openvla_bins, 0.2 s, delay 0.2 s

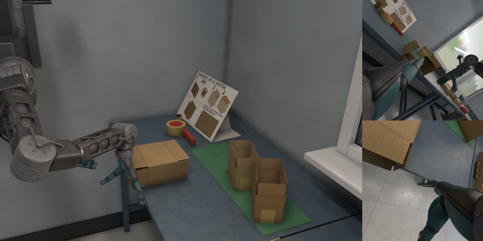R -237 257 1269, -60 79 11, 80 58 17, 96, tips -1 -12 121, 27 144 97, 4 155 100, -18 145 97. L -461 206 1457, 46 41 -79, -89 16 -43, 30, tips 55 -104 75, 26 -143 97, 4 -154 102, -18 -145 98. Base. Camera 1652, 1 -91 -41

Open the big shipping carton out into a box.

145 114 132 164 133 141 255 128 128 128 128 128 128 128 128 128 128 128 128 129 120 133 129 123 124 78 128 128 128 128 128 128 128 128 128 128 128 128 128 128 128
